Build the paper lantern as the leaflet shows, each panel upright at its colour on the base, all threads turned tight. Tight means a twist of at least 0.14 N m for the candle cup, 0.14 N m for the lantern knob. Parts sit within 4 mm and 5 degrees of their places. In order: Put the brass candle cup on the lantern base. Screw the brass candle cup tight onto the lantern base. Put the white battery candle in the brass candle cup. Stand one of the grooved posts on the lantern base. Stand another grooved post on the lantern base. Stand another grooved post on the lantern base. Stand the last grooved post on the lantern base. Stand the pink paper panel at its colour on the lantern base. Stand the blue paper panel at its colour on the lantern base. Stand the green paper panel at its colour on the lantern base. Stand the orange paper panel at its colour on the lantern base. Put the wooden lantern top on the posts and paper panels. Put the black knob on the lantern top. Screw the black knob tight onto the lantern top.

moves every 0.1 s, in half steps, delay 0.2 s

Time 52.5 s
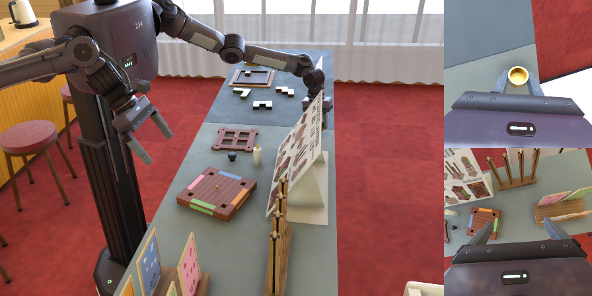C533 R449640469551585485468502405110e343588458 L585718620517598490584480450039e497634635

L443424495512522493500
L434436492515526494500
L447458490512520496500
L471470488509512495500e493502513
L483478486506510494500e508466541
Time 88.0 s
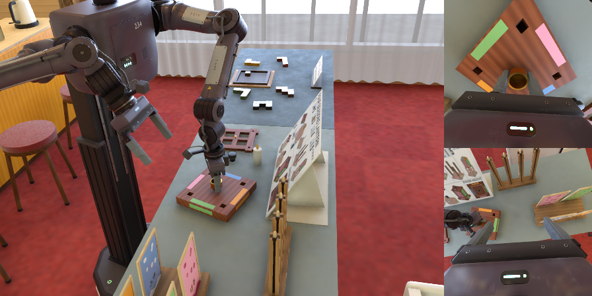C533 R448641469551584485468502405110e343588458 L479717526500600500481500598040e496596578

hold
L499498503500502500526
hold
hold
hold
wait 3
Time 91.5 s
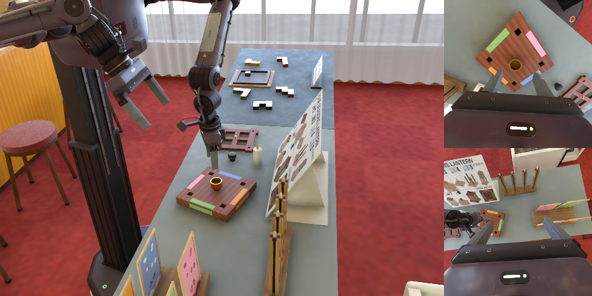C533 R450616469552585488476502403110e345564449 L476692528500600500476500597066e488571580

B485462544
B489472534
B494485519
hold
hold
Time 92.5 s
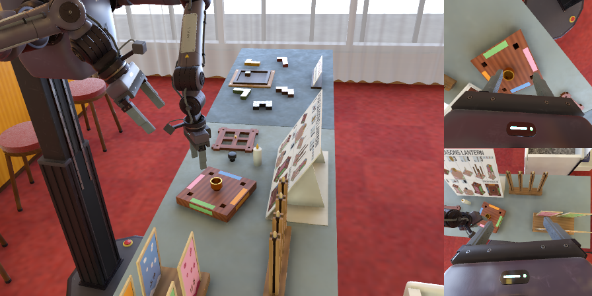C533 R451616465553585498494502400110e352563427 L466692528500600500458500591066e468571582

hold
hold
hold
L502496508500498500492
L505492513499496502500
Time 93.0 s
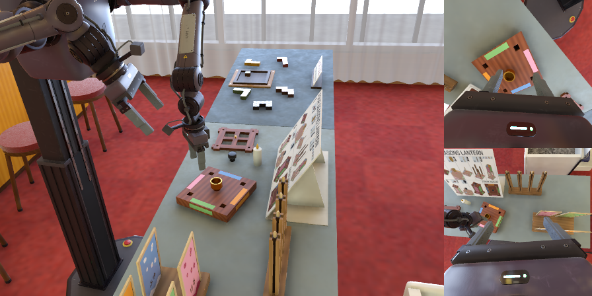C533 R450616464554584499494502400110e351563426 L465692527500600500458500591066e468571582

L510486526497486505500
L517482537496476507500
L523482546494470508500
L529482551494466510500
L534480556492466510500
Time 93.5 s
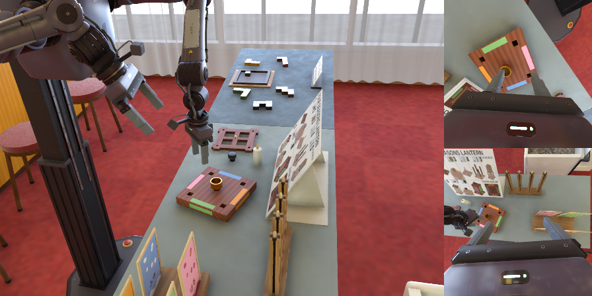C533 R450616464554584499494502400110e351563426 L468689532497600498449500586058e470570589

L537480559492466508500
L542482564492466508500
L547484565492468508500
L549488568489468507500e489512589
L552492570489466507500e484520588
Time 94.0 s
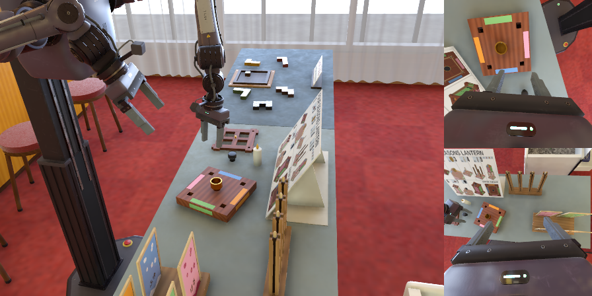C533 R451616464554584499494502400110e351564426 L478685547491599489424500565058e473568612

L554496569491466506500
L555498565489466505500
L552504562489466505500
L553508557488466503500
L551514547488468503500
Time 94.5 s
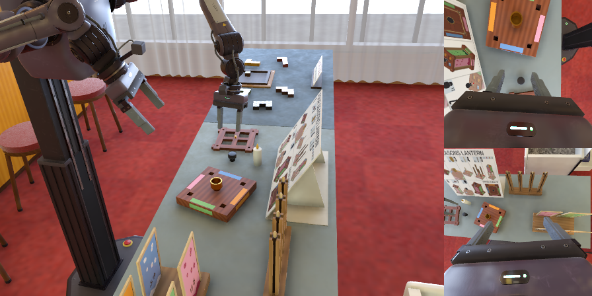C533 R451616464553584499494502400110e351564426 L493683565490597476408500538058e468570634

L547520540488468503500
L542526531488466501500
L539530526489466498500
L535534516489466498500
L531538507487466499500
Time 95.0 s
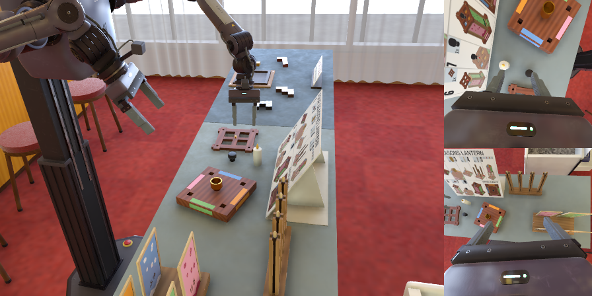C533 R451616464553584498494502400110e351564426 L506688577497593463400499507058e464576643

L522538499489468498500
L515536494491474498500
L508526490493484498500
L504516493497492497500
L501506496500498498500
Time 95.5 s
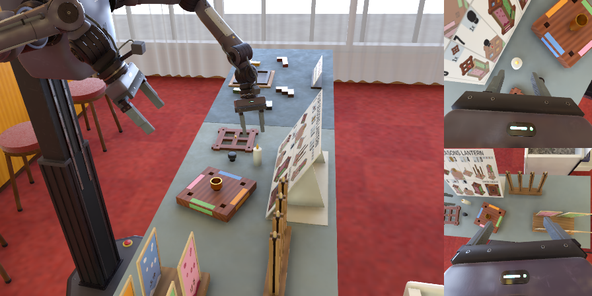C533 R451616464553584498494502400110e351564426 L514698579510589455403499478058e461586644

hold
hold
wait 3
L496498499
hold
hold
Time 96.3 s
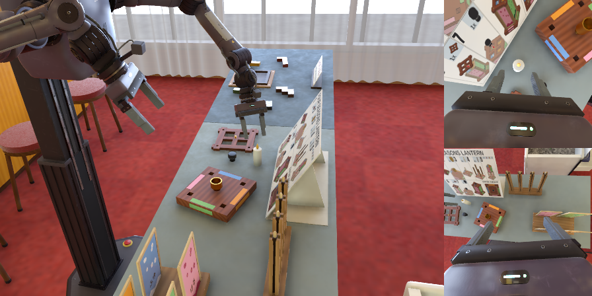C533 R451616464553584498494502400110e351564426 L515700577512588455403500475058e461588643

hold
L499508496
L500516492
L500528484
L503536477
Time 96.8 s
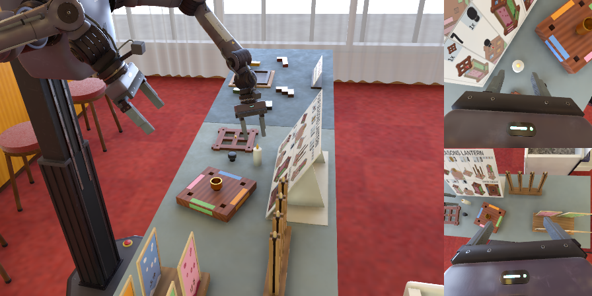C533 R451616464553584498494502400110e351564426 L515702576512588455403500475058e461588643

L503538477
L504536481
L503532485
L503526487
L500518492
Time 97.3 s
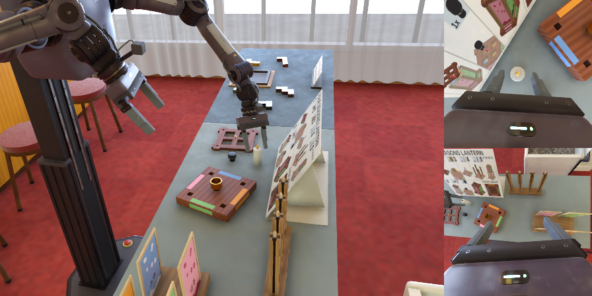C533 R451616464553585498494502400110e351564426 L516712571512588455403500475058e463595634

L499510494
hold
hold
hold
L500498502500500500460
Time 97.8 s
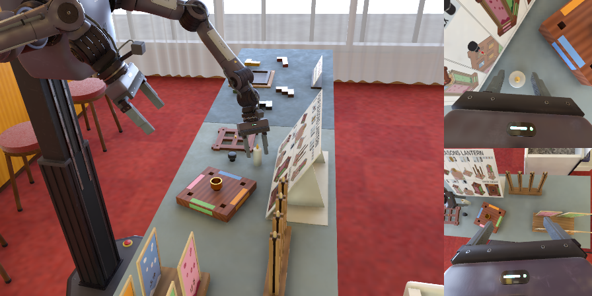C533 R451616464553584498494502400110e351564426 L517715569512588455403500475058e463599630

L500498502500500500460
L498498500500500500460
hold
hold
L499498502500500500460
L499498502500500500465
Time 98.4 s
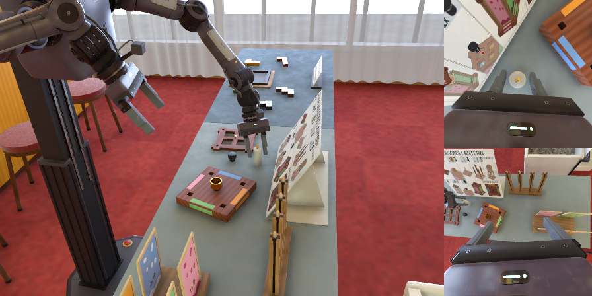C533 R451616464553584498494502400110e351564426 L517715569512588455403500475042e463599630

hold
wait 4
L498494500
L496484499
L490456494500496498500
L482428484500494500500
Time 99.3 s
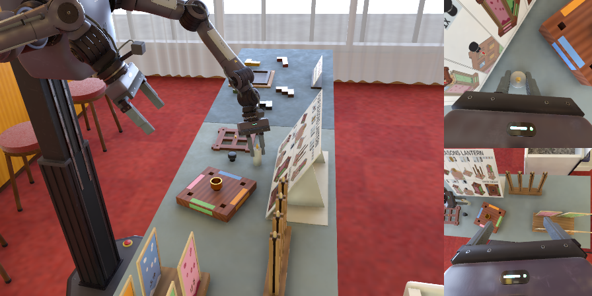C533 R451616464553584498494502400110e351564426 L517715569512588455403500475030e463599630

L470416468500490500500
L455420451500488500500
L447430441500486500500
L443438434500486500500e506480499
L438450429500486500500e511486485
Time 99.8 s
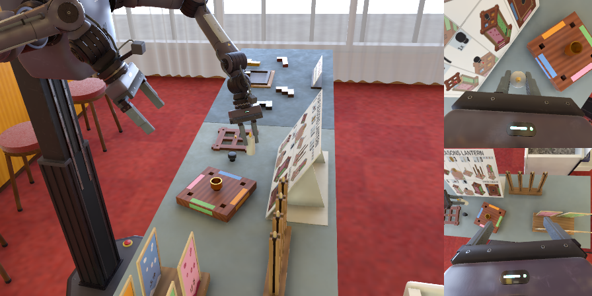C533 R451616464553584498494502400110e351564426 L509696560516588456406501466030e463589639

L437460425498486500500
L434474423498484500500
L432490422500484502500
L434512423500490500500
L440530430
